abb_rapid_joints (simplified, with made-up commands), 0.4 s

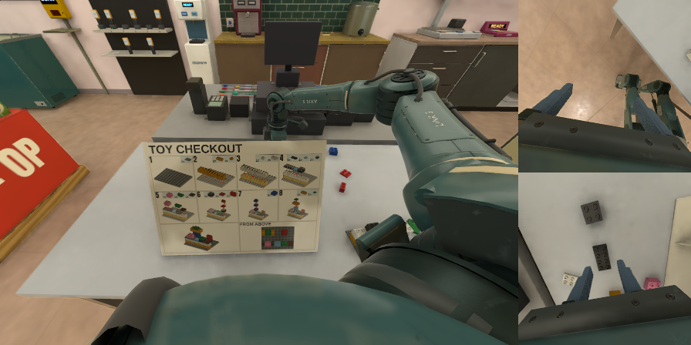R joints 95 48 -113 74 -80 73 -43, 543 -348 70, 0 1 -100, -92 39 1, 45. L joints 106 99 -80 131 105 -111 34, 261 400 247, 0 0 -100, 0 -100 0, 110. Torso joints 353. Base. Head -29 45. Camera 101 -39 504, 62 -34 -70, -48 -88 0
T_ROB_R: MoveAbsJ [95.5,48.0,-112.7,73.6,-80.3,73.3,-43.5], v10, fine, tool0;
T_ROB_R: g_MoveTo 44.5;
T_ROB_L: MoveAbsJ [105.5,99.4,-79.5,130.6,105.3,-111.0,33.8], v10, fine, tool0;
T_ROB_L: g_MoveTo 110.0;
Set_torso [352.7];
Set_base [0.0,0.0,0.0];
Set_head [-28.6,44.7];

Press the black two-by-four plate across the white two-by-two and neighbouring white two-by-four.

T_ROB_R: MoveAbsJ [93.6,46.6,-112.7,71.8,-80.9,71.4,-42.6], v50, fine, tool0;
Set_base [0.0,-0.1,0.0];
Set_head [-28.5,44.7];
